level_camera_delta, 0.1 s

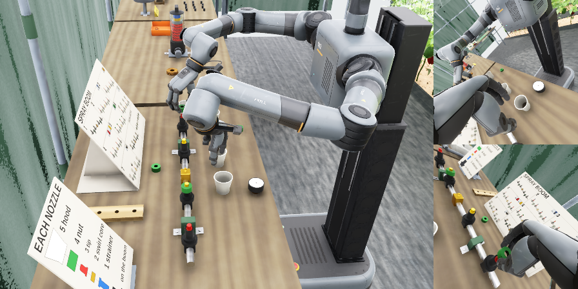R -103 724 1262, 0 100 0, -83 0 -56, 22, tips 17 28 123, 25 66 124, 6 67 124, -14 43 57. L 14 672 915, -1 100 -1, -23 -1 -97, 40, tips 17 -19 123, 26 -75 125, 6 -75 124, -13 -40 66. Base. Camera 1716, 1 57 82, 100 -2 0

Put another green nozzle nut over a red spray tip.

R499509500500500500485t501514496i499493498m500493498r500500500 L500500500500500500499i500500500m500499500r500500499 B500500500
